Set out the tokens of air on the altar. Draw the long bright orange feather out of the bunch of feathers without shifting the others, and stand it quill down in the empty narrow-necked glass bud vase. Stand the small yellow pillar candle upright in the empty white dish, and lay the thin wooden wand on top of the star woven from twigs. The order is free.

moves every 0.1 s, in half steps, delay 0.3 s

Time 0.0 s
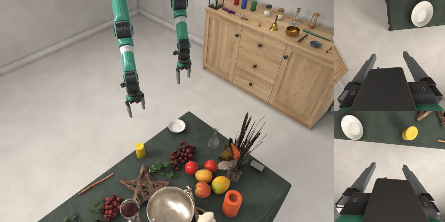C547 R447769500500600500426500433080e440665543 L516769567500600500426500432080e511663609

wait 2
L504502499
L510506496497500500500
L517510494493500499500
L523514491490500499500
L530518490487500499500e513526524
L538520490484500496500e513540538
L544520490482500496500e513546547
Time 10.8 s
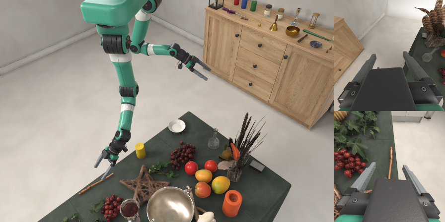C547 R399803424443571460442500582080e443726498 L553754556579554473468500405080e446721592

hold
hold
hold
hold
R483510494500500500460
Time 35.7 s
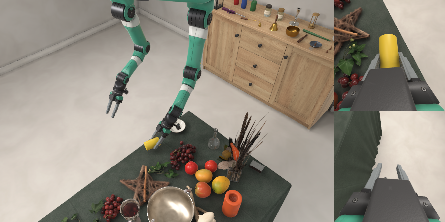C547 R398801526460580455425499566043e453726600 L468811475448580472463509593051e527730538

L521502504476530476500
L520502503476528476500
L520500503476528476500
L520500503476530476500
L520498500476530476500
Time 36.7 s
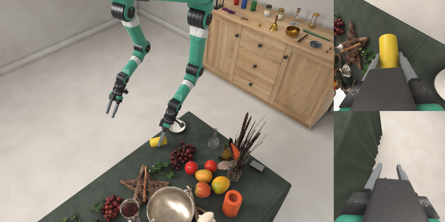C547 R398801526460580455425499566043e453726600 L477811476464584460518548586051e530731546

L516494498476530476500
L516494498476530476500
L514492497479530476500
L513492496479528476500
L510492496479530476500
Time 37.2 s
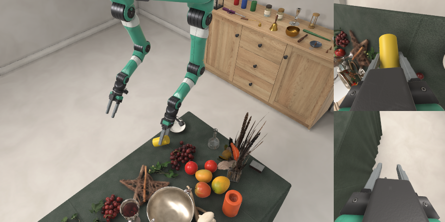C547 R398801526460580455425499566043e453726600 L481810476470583453547556568051e532731549

L510492499479530476500
L510492496479530476500
L510492496477530475500
L507492496477530475500
L506490497477530475500
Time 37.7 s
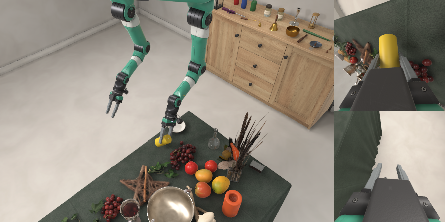C547 R398801526460580455425499566043e453726600 L484808475474580446572554545051e534731551

L506490497479530476500
L506490497479530476500
L503490497480530475500
L503490497479530473500
L501490499479530473500
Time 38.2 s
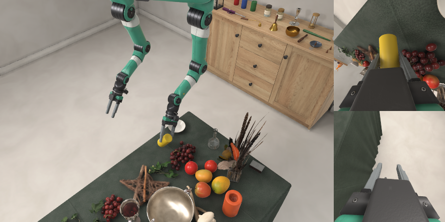C547 R398801526460580455425499566043e453726600 L485806474475575438589543517051e536731553

L501490499477530475500
L500490500479528476500
L499490499479528476500
L497490500480528475500
L496490501479530473500
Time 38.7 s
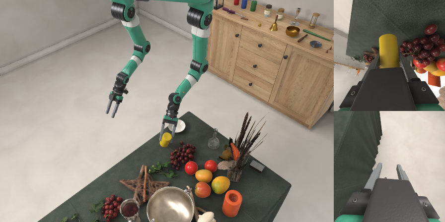C547 R398801526460580455425499566043e453726600 L485804474475569432596524489051e538731555

L497490503480526478500
L499492501484520482500
L499494501490512490500
hold
hold
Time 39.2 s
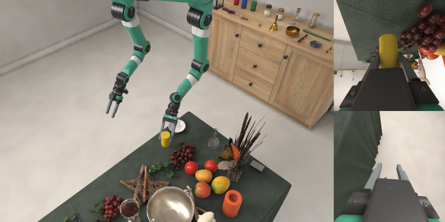C547 R398801526460580455425499566043e453726600 L485802474473563427594502466051e539731556

hold
B498500500
B489502500
B475505500
L504502504501500499500 B460508500
B448510500
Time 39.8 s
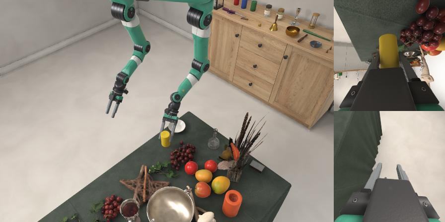C547 R398801526460580455425499566043e453726601 L485801475472562427593500464051e540731557

B442512500
L500498503 B442512500
B448510500
B458508500
B473506500
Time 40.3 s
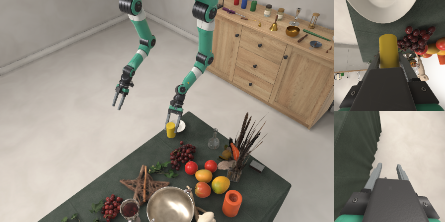C547 R408801548460580455425499566043e465726625 L496802496472562427593500464051e551731581

B488503500
hold
hold
hold
hold
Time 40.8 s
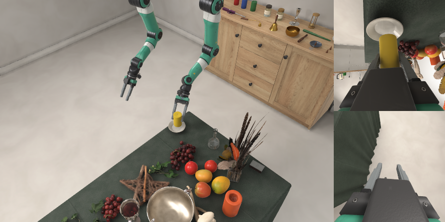C547 R416801563460580455425499566043e471726637 L503802511472562427593500464051e557731593

hold
L496516507
L494534511
L494542511
L497538506
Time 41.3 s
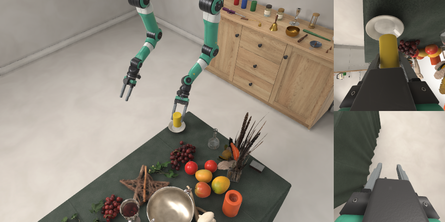C547 R415801562460580455425499566043e470726636 L502802511472562427593500464051e557731592

L497524503
L499512501
hold
hold
hold
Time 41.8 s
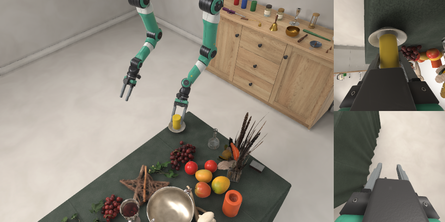C547 R415801562460580455425499566043e470726636 L501809512472562427593500464051e554731589

hold
hold
L500500497
hold
hold
L500498500
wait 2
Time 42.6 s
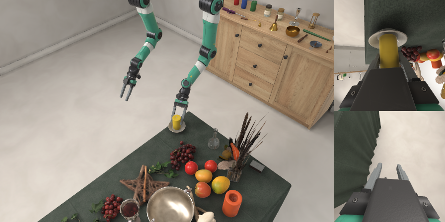C547 R415801562460580455425499566043e470726636 L501810512472562427593500464051e553731589

hold
L500502500
L500504500
L500504500
L500504500
L500504500
L500506500
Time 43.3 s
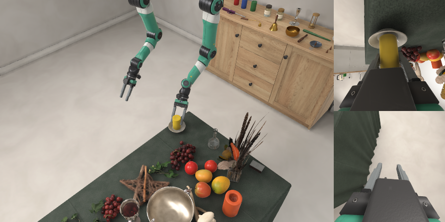C547 R415801562460580455425499566043e470726636 L501810512472562427593500464051e553731588

L500506500
L500500500
hold
hold
hold
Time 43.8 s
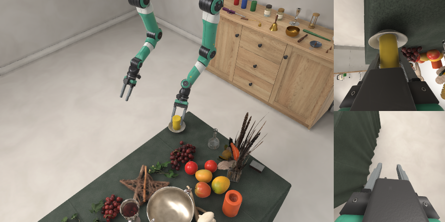C547 R416801562460580455425499566043e470726636 L501810512472562427593500464051e553731588

hold
hold
L501500499500500500529
hold
hold
L500500500
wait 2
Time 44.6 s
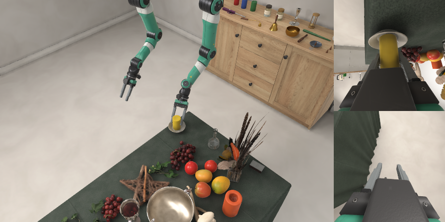C547 R415801562460580455425499566043e470726636 L502810512472562427593500464059e553731588

R500498497 L501494501
R506488486497496503500 L504474510
R510474470494490503500 L509448520
R515458453490484504500 L514416531501498501500
R518446439487480504500 L521400532501494504500
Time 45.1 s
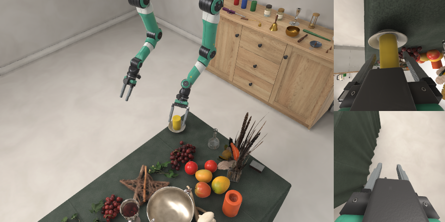C547 R415801562460580455425499566043e470726637 L502810512472562427593500464080e554731589

R522438429484478507500 L531412514500484511500
R524434425484476507500 L540438491502472518500
R529434425483476509500 L544460470503464523500
R535434428484476507500 L544470464503462523500
R542434432483476506500 L545476463502462524500
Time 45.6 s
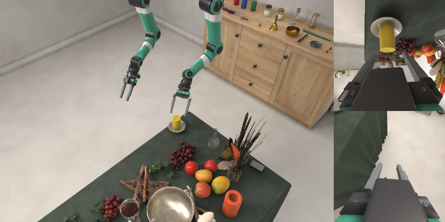C547 R419790550463574443417501555043e466727637 L506792517474562426595504470080e566729599

R545434432483474506500 L545478466502462524500
R548434435483474506500 L545478466502462524500
R552436436483476506500 L545478466503462523500
R556436440482476504500 L544474464500464523500
R562438443483476503500 L542474466499464524500
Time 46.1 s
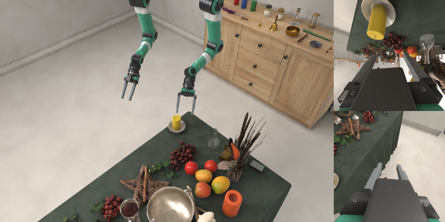C547 R428775533472564428408502538043e461728636 L516786510485560422597523499080e564729601

R565438446482474502500 L541472467496466527500
R568440446482474502500 L541472467496464527500
R570442451480474503500 L541472467495466525500
R576444457480474503500 L539472466495466525500
R580444461482474502500 L539472466495466525500
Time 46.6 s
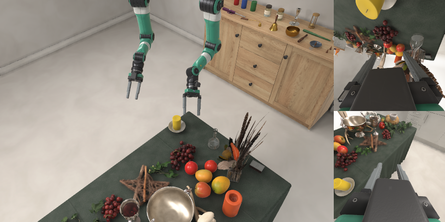C547 R441760520485553416402503520043e457729632 L526780502496558419587542525080e561729602

R583444464482474502500 L539470466496464527500
R586444467480474500500 L539470466493466527500
R587448471480474500500 L539468466492468528500
R590452480480474497500 L539468466489470528500
R592452484480474497500 L538466464487470530500
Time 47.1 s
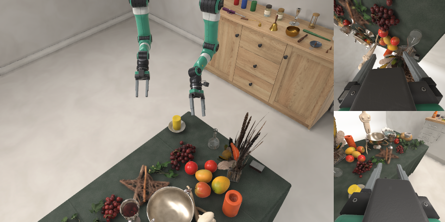C547 R459747511501540408400502500043e454730627 L535773494506555417567559545080e558730599

R595454489480474497500 L538466464486468528500
R595454492480474497500 L538466464486468528500
R596454499480474497500 L538466464487468527500
R593456508482474496500 L537464463487470530500
R592458512482474496500 L537464463486472528500
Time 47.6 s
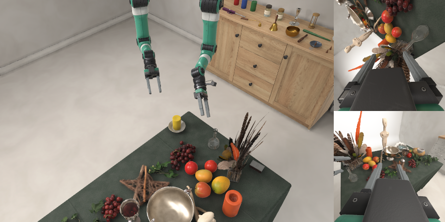C547 R479736506520525405402502480043e453731623 L544766486515550415539576552080e555731596

R585462514483476494500 L535460462482474530500
R568472511486482494500 L535460462482474530500
R548480508490486496500 L535458462480476531500
R527490504 L534458460482476530500
R511494503497496500500 L535458462479476530500
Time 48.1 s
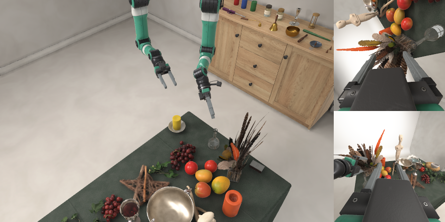C547 R500726508538511408408500462043e452731620 L552757478523545413508588547080e552731590

L532458462479474530500
L532458462479476530500
L531454460479478530500
L529450462476482530500
L527448462473482530500
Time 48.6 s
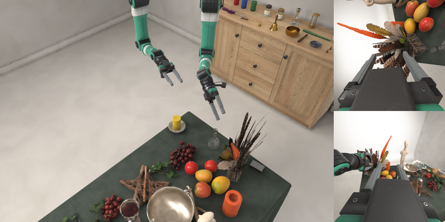C547 R504724509542507410409500457043e452731619 L560748469530537412478592531080e551731582

L527446462473482530500
L525446460473484530500
L527446462473484530500
L525446463473484530500
L522440463472486531500
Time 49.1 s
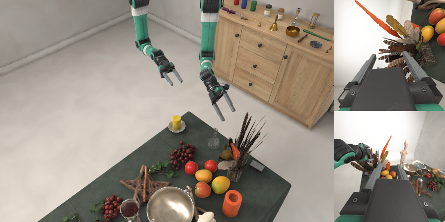C547 R504724509542507410409500457043e452731619 L567736460535528411453588509080e550730574

L521436464471488530500
L518434467471492530500
L515432467471492530500
L513430467468494530500
L513432467468492530500
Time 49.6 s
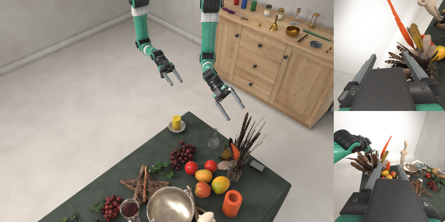C547 R504724509542507410409500457043e452731619 L572723451540517410433573484080e550728565

L513436470470494527500
L511446474476494524500
L510460482483496517500
L506476491490498510500
hold
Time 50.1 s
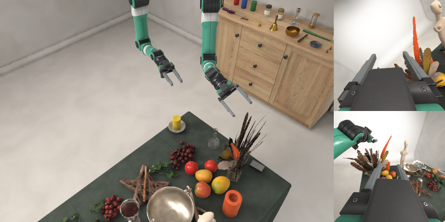C547 R504724509542507410409500457043e452731619 L575708444542505409420549465080e551725557

L500498500
hold
hold
hold
hold
hold
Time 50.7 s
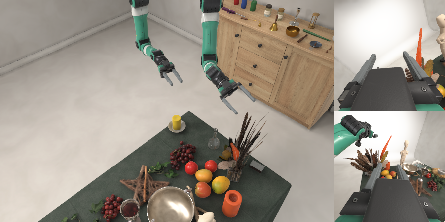C547 R504724509542507410410500457043e452731619 L576704442543502410418542462080e551724555

L499500501
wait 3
B501499500
B507492500
L500500500 B517481500
B528470500
B535462500
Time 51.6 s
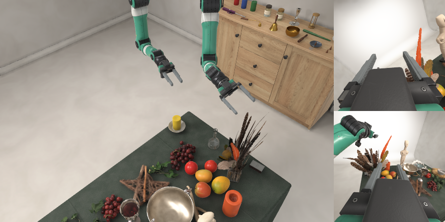C547 R504725508542507410409500457043e451731618 L575704442543502410418542462080e549724554

B537460500
B533463500
B525472500
B515484500
hold
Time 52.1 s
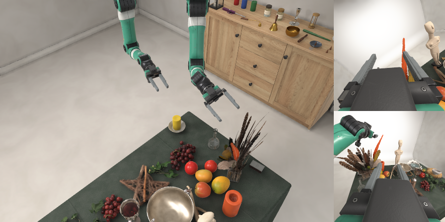C547 R481724497542507410409500458043e429731607 L553704430543502410418542462080e528724543

hold
hold
hold
hold
hold
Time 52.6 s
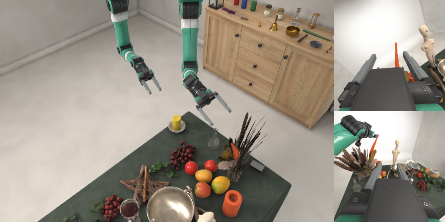C547 R477725494542507410410500457043e425731604 L548704428543502410418542462080e523724540

R500504500 L500504500
R500516500e500516500 L500516500e500516500
R500532500e500534500 L500532500e500532500
R500550500e500548500 L500550500e500548500
R500560500e499550501 L500560500e500552503
R500560500e499550501 L500560500e500552503
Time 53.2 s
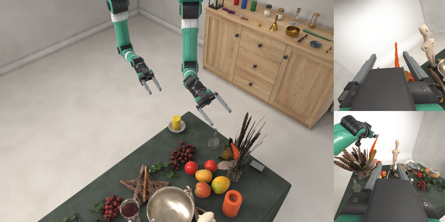C547 R477726494542507410409500457043e425734605 L548705428543502410418542462080e523727541

R500554500e499550501 L500556500e500550503
R500548500e500548500 L500550500e500550500
R500546500e500548500 L500546500e500548500
R500546500e500548500 L500546500e500548500
R500542500e500548500 L500542500e500548497
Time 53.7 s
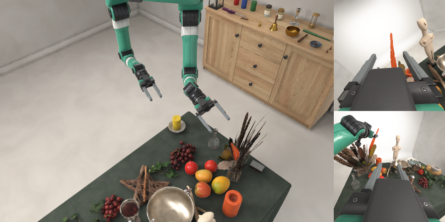C547 R477739494542507410409500457043e425745605 L548718428543502410418542462080e523738541

R500532500e501546499 L500532500e500542494
hold
hold
hold
hold
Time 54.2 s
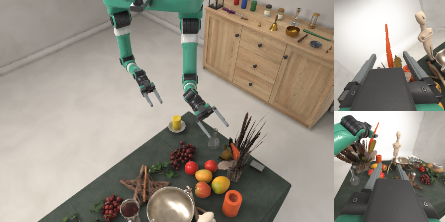C547 R477748494542507410409500457043e425755604 L548728428543502410418542462080e523748541

hold
L514502477500500500468
L529502450
L548500420
L557500405
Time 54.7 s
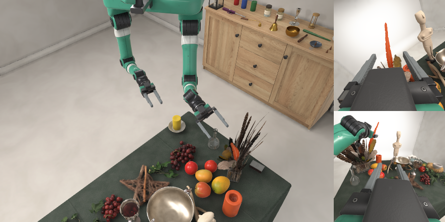C547 R477748494542507410410500457043e425755604 L549728427543502410418542462077e523748540

L559502403
L550502412
L539502426
L529502442
L517502463
